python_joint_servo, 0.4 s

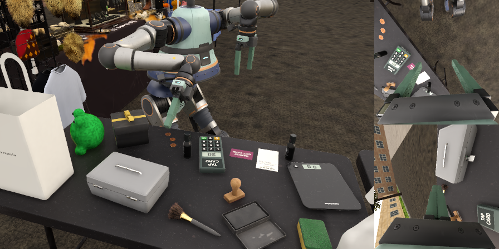R joints 75 76 -79 113 33 -102 12, 443 -532 204, 29 -76 -59, -19 55 -81, 0. L joints 108 -2 -90 76 -72 94 -102, 404 -73 259, 0 0 -100, 0 100 0, 80. Torso joints 252. Camera 1018 -1052 645, -60 63 -50, 72 69 0
right.servo_j([1.316, 1.332, -1.386, 1.976, 0.573, -1.774, 0.208])
right.gripper.move(0.000)
left.servo_j([1.889, -0.035, -1.565, 1.322, -1.261, 1.643, -1.772])
left.gripper.move(0.080)
torso.move(0.252)

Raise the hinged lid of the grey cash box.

right.servo_j([1.255, 1.384, -1.413, 2.021, 0.545, -1.726, 0.270])
